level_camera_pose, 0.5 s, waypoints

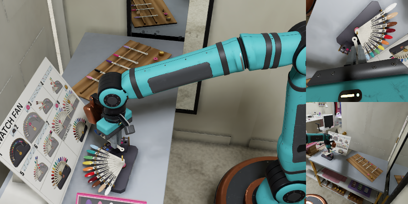R -94 872 785, 0 100 1, -64 0 -76, 8. Camera 1729, 2 66 75, 100 -3 0
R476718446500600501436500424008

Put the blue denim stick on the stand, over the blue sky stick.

R477720443500600500436500423000
